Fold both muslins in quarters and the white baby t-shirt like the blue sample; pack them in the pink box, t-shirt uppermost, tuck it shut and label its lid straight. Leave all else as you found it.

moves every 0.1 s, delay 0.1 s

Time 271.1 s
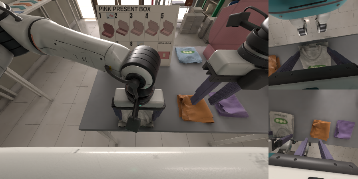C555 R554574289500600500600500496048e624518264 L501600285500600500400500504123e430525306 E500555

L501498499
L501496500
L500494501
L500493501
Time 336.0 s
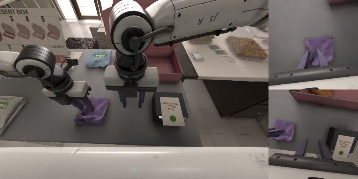C555 R496587293500600500600500495046e571511301 L445607298505600500600495494033e372530271 E500555

L495503500500500501500
L493503500500500501528
L491503500500500501500
L491503500500500501500
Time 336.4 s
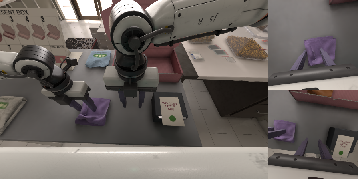C555 R496587293500600500600500495046e570511301 L443607298505600500600495495060e371530270 E500555

hold
hold
hold
L497498500
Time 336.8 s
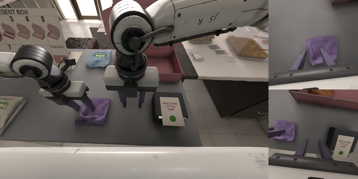C555 R496587293500600500600500495046e570511301 L442607298504600500600496495061e370530269 E500555

L497493500500500501495
L499487500500500500500
L501484501499499500500
L503487502495496501500
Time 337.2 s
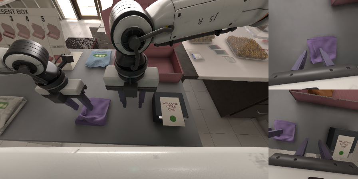C555 R496587293500600500600500495046e571511301 L442602298504600499600496495056e370529269 E500555

L506492504491494501500
L510494508490493501500
L514495511490492501500
L519497513490492502500
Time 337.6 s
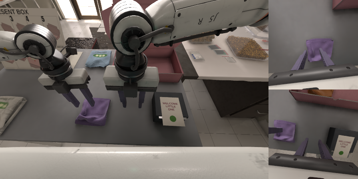C555 R496587293500600500600500495046e571511301 L446599301502599485600498506056e377527278 E500555

L521498514490493502500
L517499512493494501500
L511500508496496500500e512497511
L505500504
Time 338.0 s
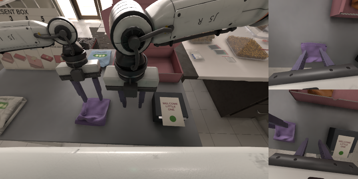C555 R496587293500600500600500495046e571511301 L453598306502597474599502515056e386526287 E500555

hold
hold
hold
hold
L500502500
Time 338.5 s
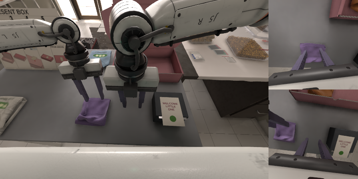C555 R496587293500600500600500495046e571511301 L454598306502597474599502515056e387526287 E500555

L500505500
L500509500
L501510500500499499500
L501511500
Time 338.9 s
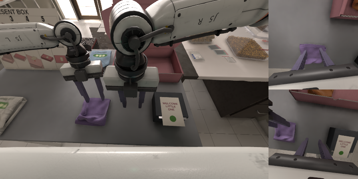C555 R496587293500600500600500495046e571511301 L454601306503597474599501516056e386527288 E500555

L501511500500499500500
L501508501
L500506501
hold
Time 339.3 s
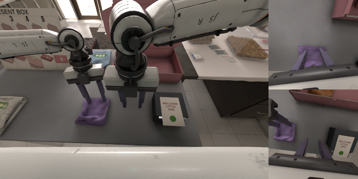C555 R496587293500600500600500495046e571511301 L454605306503597474599501517056e387529288 E500555

L500501500
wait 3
L500501500
L500503500
L500503500
